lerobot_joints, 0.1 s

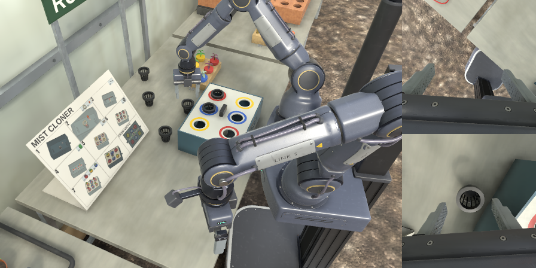R joints 1 44 -21 93 -8 39 67, 492 -321 95, 0 0 -100, -97 -23 0, 72. L joints 4 -4 -19 106 -21 71 4, 320 400 325, 0 0 -100, 35 -94 0, 110. Torso joints 583. Base. Camera 312 792 1025, 7 -69 -72, -99 -13 3
{"right_j1.pos": 0.7, "right_j2.pos": 44.2, "right_j3.pos": -21.0, "right_j4.pos": 93.2, "right_j5.pos": -7.7, "right_j6.pos": 39.2, "right_j7.pos": 66.8, "right_grip.pos": 66, "left_j1.pos": 3.6, "left_j2.pos": -4.2, "left_j3.pos": -18.8, "left_j4.pos": 106.4, "left_j5.pos": -21.0, "left_j6.pos": 70.6, "left_j7.pos": 3.6, "left_grip.pos": 100, "t1.pos": 582.9, "forward.pos": 0.0, "left.pos": 0.0, "turn_left.pos": 0.0}

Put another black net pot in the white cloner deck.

{"right_j1.pos": 1.2, "right_j2.pos": 44.9, "right_j3.pos": -20.8, "right_j4.pos": 93.6, "right_j5.pos": -7.7, "right_j6.pos": 37.8, "right_j7.pos": 66.3, "right_grip.pos": 66, "left_j1.pos": 3.6, "left_j2.pos": -4.3, "left_j3.pos": -18.8, "left_j4.pos": 106.5, "left_j5.pos": -21.0, "left_j6.pos": 70.6, "left_j7.pos": 3.6, "left_grip.pos": 100, "t1.pos": 583.0, "forward.pos": 0.1, "left.pos": 0.0, "turn_left.pos": 0.0}
